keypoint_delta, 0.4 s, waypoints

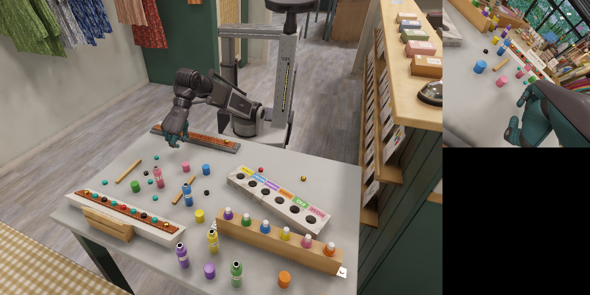R -173 541 707, -6 100 3, -42 1 -91, 7, tips 18 29 104, 18 67 105, 7 36 87, -9 32 78, -18 32 70. Base. Camera 581, -3 62 78, 100 5 0

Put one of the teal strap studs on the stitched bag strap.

R402508488514501487517500495t500500500i500500500m500500499r500500500l500500500 B500500500
